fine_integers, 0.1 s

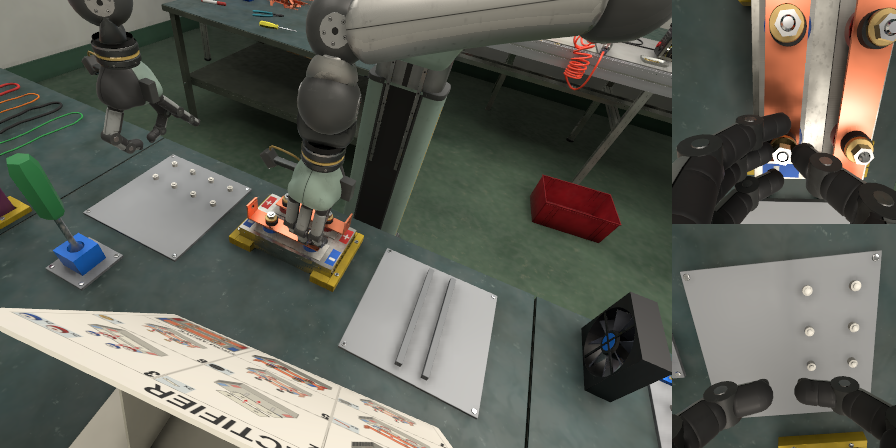R 554 -304 127, 1 0 -100, -100 1 -1, 13, tips 0 -16 129, 23 102 129, 0 14 130, -23 101 130. L 540 38 87, -1 -1 -100, -100 3 1, 11, tips 0 14 145, 23 -5 146, 0 -15 147, -23 -6 146. Base. Camera 903 200 517, -66 -23 -72, -44 89 12
55364,-30354,12664,-22023,22319,-99,1281,0,-1620,12906,2303,10238,12944,0,1430,13032,-2303,10128,13044,53967,3842,8703,21727,-22443,-1,1136,0,1404,14477,2303,-490,14604,0,-1502,14678,-2303,-593,14584,0,0,0

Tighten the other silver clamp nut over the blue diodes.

55397,-30337,12657,-22022,22320,-93,1274,0,-1568,12822,2303,10232,12955,0,1442,13025,-2303,10239,12946,54025,3805,8722,17931,-25578,-61,0,0,781,14309,2303,-539,14593,0,-1103,14576,-2303,-653,14576,0,6,2
